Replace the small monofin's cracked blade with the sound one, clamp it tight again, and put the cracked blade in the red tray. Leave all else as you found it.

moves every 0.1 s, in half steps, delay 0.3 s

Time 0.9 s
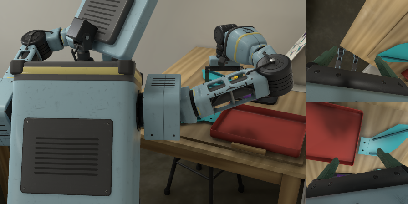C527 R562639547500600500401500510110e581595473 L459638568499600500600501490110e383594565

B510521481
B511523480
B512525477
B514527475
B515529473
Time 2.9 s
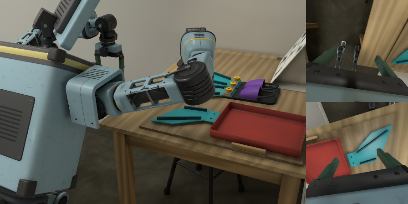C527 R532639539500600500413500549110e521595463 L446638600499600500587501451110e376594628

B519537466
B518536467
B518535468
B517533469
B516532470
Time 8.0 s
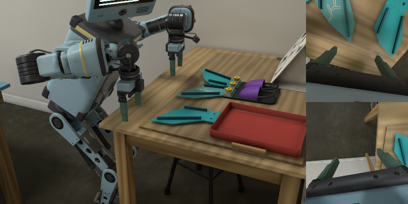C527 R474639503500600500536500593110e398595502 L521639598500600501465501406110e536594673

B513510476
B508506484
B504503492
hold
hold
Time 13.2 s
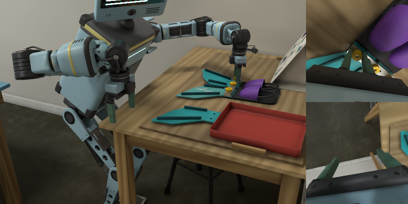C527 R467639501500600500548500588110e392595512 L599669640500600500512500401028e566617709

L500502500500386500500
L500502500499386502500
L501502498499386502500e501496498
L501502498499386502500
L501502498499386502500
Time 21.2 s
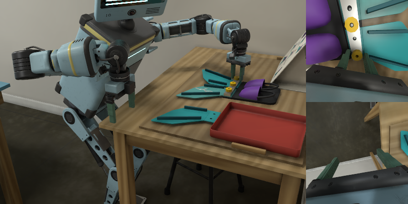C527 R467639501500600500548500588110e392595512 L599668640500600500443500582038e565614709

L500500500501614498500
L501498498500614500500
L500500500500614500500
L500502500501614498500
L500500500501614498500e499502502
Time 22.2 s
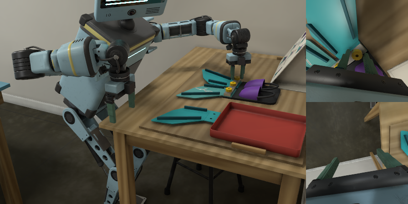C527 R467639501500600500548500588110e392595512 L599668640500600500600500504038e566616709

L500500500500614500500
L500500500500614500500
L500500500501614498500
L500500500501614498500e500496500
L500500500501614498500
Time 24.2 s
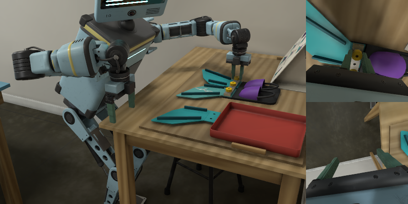C527 R467639501500600500548500588110e392595512 L599668640500600500591500459027e566617709

L501504498499386502500
L501504498497386501500
L500504500497386501500e499492504
L500504500497386501500
L501504498497386501500
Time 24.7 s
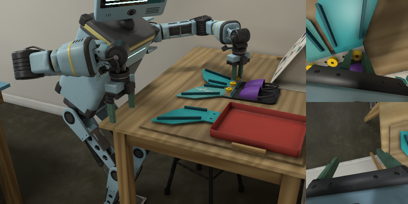C527 R467639501500600500548500588110e392595512 L599668640500600501580499560027e566616709

L503504499497386501500
L503504499497386501500
L502504501497386501500
L502504501497386501500e498494506
L502504501498384499500
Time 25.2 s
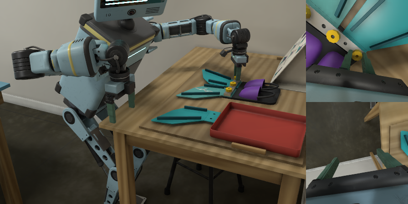C527 R467639501500600500548500588110e392595512 L599668640500600501487499599027e566614709

L502506501498384499500
L502506501498386499500
L502506501500416500500
L500506500500462500500
L500506500500490500500
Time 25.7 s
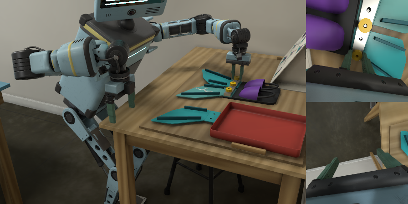C527 R467639501500600500548500588110e392595512 L599668640500600500407500536027e565614709

hold
L500506500500502500511
L500504500500532500500
L502504501500576500500
L502498501500604500500e500498500
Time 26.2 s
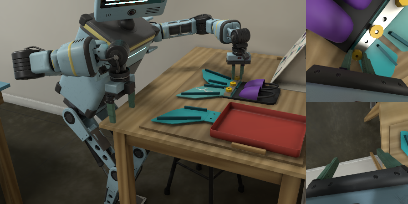C527 R467639501500600500548500588110e392595512 L599668640500600500400500508027e565614709

L500498500501614498500
L498496499501614498500
L500496500500614500500
L500498500500614500500e500500500
L500500500501614498500
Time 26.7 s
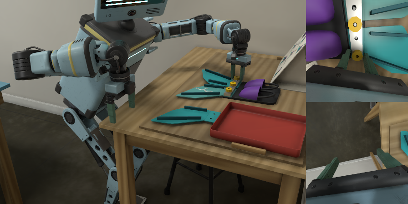C527 R467639501500600500548500588110e392595512 L599668640500600500436500577038e565614709

L500500500501614498500
L500502500500614500500
L500500500500614500500
L500500500501614498500e499498502
L500500500501614498500
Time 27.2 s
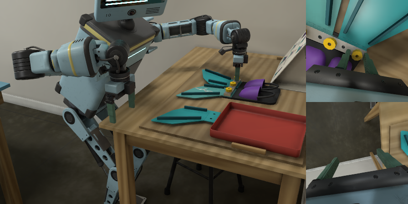C527 R467639501500600500548500588110e392595512 L599668640500600500537500593038e566615709

L500500500500614500500
L500500500500614500500
L500500500500614500500
L500500500500614500500e501500498
L500500500501614498500
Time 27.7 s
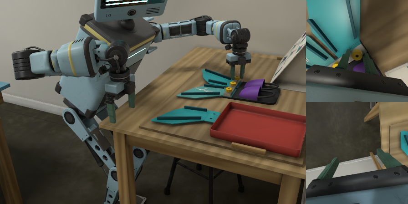C527 R467639501500600500548500588110e392595512 L599668640500600500599500513038e566616709

L500500500501614498500
L500502500500614500500
L502500501500614500500e500496500
L500500500501614498500
L500498500501614498500
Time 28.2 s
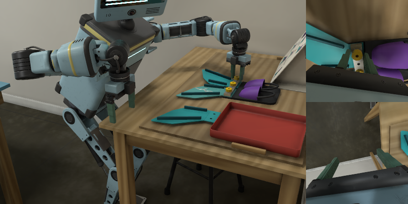C527 R467639501500600500548500588110e392595512 L599668640500600500559500419038e566617709

L500500500500614500500
L500500500500614500500
L500500500501572498462
L500500500500482500500e501496498
L500500500500412500500
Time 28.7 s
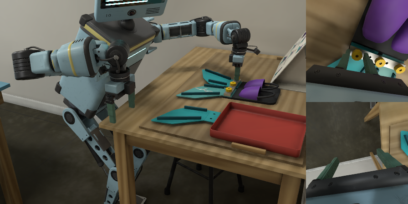C527 R467639501500600500548500588110e392595512 L599668640500600500458499409038e566617709

L500502500500388500500
L500502500499386502500
L500502500499386502500e501496498
L500502500499386502500
L500504500499386502500
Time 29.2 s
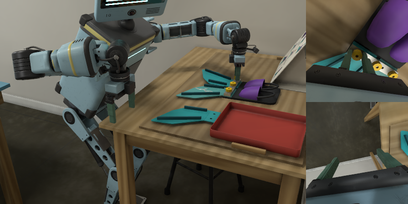C527 R467639501500600500548500588110e392595512 L599668640500600500499500400029e566617709

L500504500497386501500
L500504500497386501500e499494502
L500504500499386502500
L500504500499384502500
L500504500499384502500
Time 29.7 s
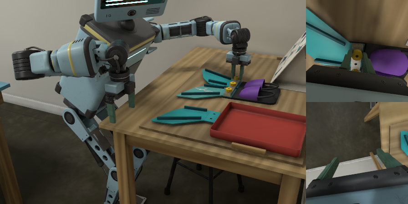C527 R467639501500600500548500588110e392595512 L599668640500600500587500451029e566617709

L500504500499386502500
L501504498497386501500e499496502
L501504498497386501500
L501504498497386501500
L500504500497386501500
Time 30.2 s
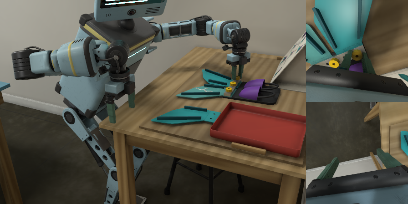C527 R467639501500600500548500588110e392595512 L599668640500600501585499553028e566616709

L500504500497386501500e499496504
L500504500497386501500
L501504498497386501500
L503504499497386501500
L502504501497386501500
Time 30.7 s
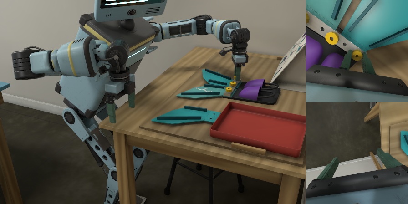C527 R467639501500600500548500588110e392595512 L599668640500600501495499600028e565614709

L502504501497386501500e499492504
L500504500497386501500
L500504500498398499500
L500504500500442500500
L500506500500482500500
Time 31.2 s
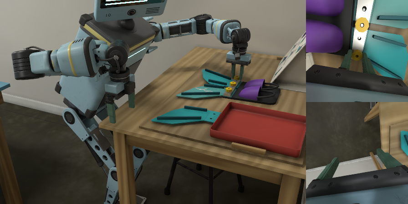C527 R467639501500600500548500588110e392595512 L599668640500600500410500544028e565614709

hold
hold
L500504500500548500510
L500504500500596500500
L502502501501614498500
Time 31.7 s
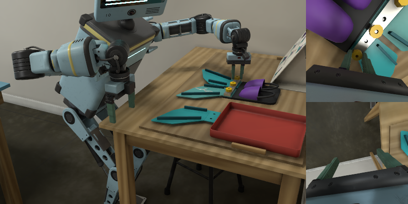C527 R467639501500600500548500588110e392595512 L599668640500600500400500508028e565613709

L502498501499614497500
L500496500500614500500e500500500
L500496500500614500500
L500498500501614498500
L500500500501614498500e499502502
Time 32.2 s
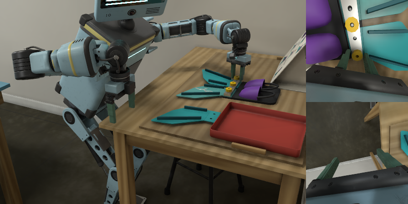C527 R467639501500600500548500588110e392595512 L599668640500600500443500582038e565615709

L500500500501614498500
L500500500500614500500
L500502500500614500500e500498500
L500500500501614498500
L500498500501614498500
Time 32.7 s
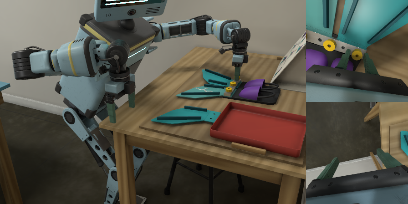C527 R467639501500600500548500588110e392595512 L599668640500600500544500590038e565615709

L500500500500614500500
L500500500500614500500
L500500500501614498500
L500500500501614498500e500498500
L500500500500614500500
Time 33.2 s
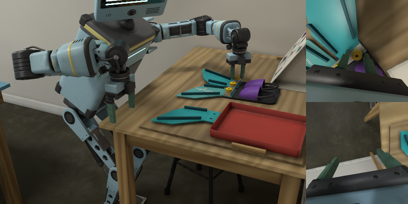C527 R467639501500600500548500588110e392595512 L599667640500600500600500504038e566616709

L500500500500614500500
L500502500500614500500
L500500500501614498500
L500500500501614498500e500496500
L500500500501614498500
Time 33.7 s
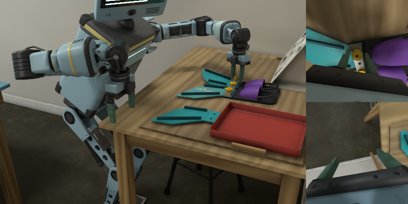C527 R467639501500600500548500588110e392595512 L599668640500600500552500414038e566616709

L500500500501614498500
L500500500500608500462
L500500500502538501500
L500500500500448500500
L500500500500398500500e501496498
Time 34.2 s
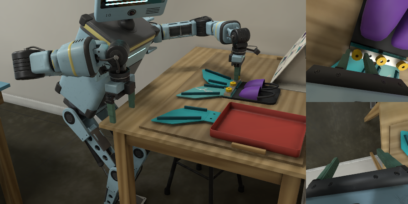C527 R467639501500600500548500588110e392595512 L599668640500600500450500413038e566617710

L500502500499386502500
L500502500499386502500
L500502500499386502500e501494498
L500502500499384502500
L500504500499384502500
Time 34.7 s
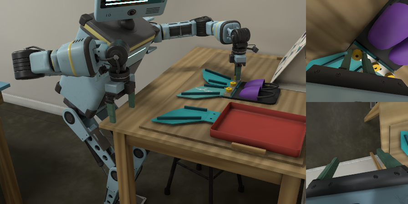C527 R467639501500600500548500588110e392595512 L599667640500600500507500400028e566617709

L500504500499386502500
L500504500499386502500
L500504500499386502500e500498500
L500504500499386502500
L500504500499386502500
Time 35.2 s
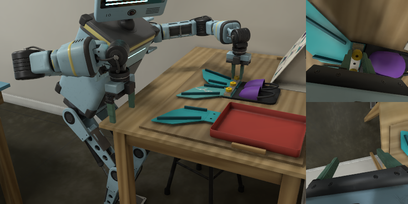C527 R467639501500600500548500588110e392595512 L599667640500600500591500459028e566616709

L500504500499386502500e500498500
L501504498497386501500
L501504498497386501500
L500504500499386502500e501498498
L500504500499386502500
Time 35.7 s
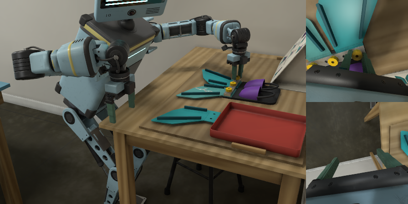C527 R467639501500600500548500588110e392595512 L599667640500600500580500560028e566615709

L500504500497386501500
L500504500497386501500e499496504
L500504500497386501500
L500504500497384501500
L500504500497384501500
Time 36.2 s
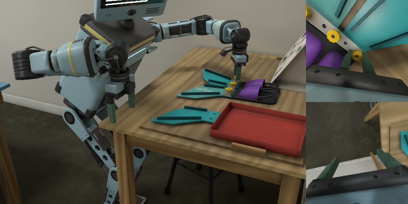C527 R467639501500600500548500588110e392595512 L599667640501600501487499599028e566615709

L500504500497386501500e499494502
L500504500499388502500
L500502500499416502500
L500496500499460502500
L500488500
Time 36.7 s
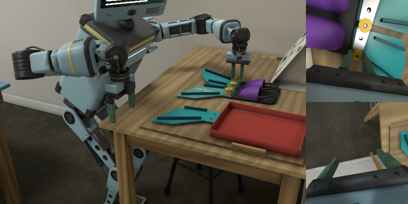C527 R467639501500600500548500588110e392595512 L599667640501600500407501536028e565613710

L500482500
L500486500
hold
hold
L500498500500506500500
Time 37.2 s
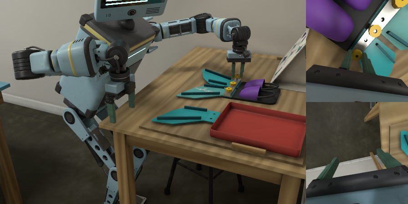C527 R467639501500600500548500588110e392595512 L599665640500600500400500508028e565612709

L503486505500536500500
L506474513501568498500
L511478525501590498500
L514490532501600498500
L517498537500602500500e497502522
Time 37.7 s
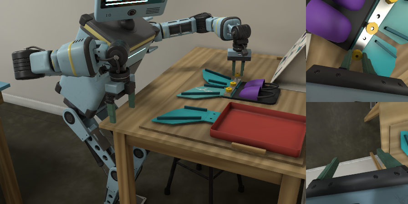C527 R467639501500600500548500588110e392595512 L600663641500600500404500526028e565612709

L518500535500602500500e496500520
L518500535501604498500e496502520
L518504535501604498500e496506520
L516510533501604498500e496508518
L514520528501602498500e497510514
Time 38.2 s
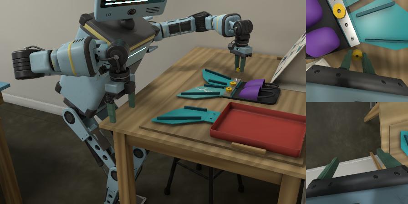C527 R467639501500600500548500588110e392595512 L604660650500600500464500593028e564612715

L509530518501602498500
L505536510501604498500
L503540505501604498500
L500540500500598500500
L500536500500572500500
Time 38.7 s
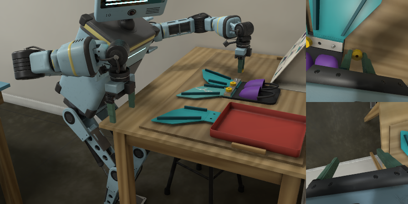C527 R467639501500600500548500588110e392595512 L608665657500600500556500583028e563614719

L500530500500544500500
L500516500500520500500
hold
L500502500
hold
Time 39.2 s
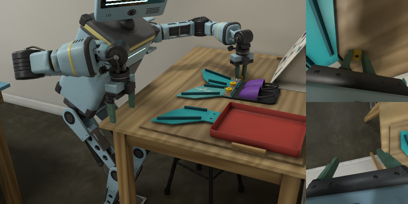C527 R467639501500600500548500588110e392595512 L608675657500600500595500531028e563619720

L500502500500500500518
hold
hold
hold
L500496500500506500500
L500472500500538500500e501480496
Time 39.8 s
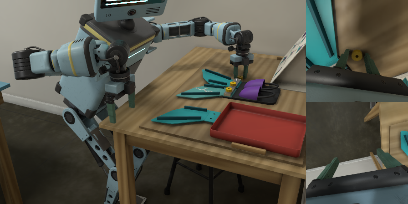C527 R467639501500600500548500588110e392595512 L608675657500600500595500530046e563620720

L501448498501572498500
L496434492501594498500
L491440484500604500500
L484452467500608500500
L476470452501610498500
